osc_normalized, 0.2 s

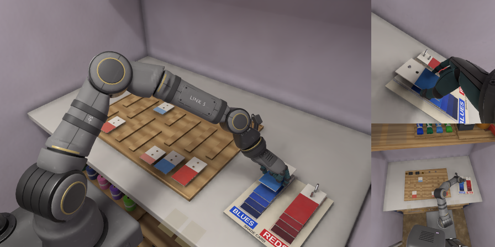R 506 -283 54, 26 -4 -96, -10 -99 1, 33, tips 13 8 104, 13 69 105, 6 38 53. Base. Camera -24 -442 651, 58 53 -62, 65 -76 -4

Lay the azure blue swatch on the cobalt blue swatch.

[-0.001, -0.006, -0.037, 0.000, 0.000, 0.000, 0.56, 0.000, 0.000, 0.000, 0.000, 0.000, 0.000, 0.000, 0.000, 0.000, 0.000, 0.000, 0.000]
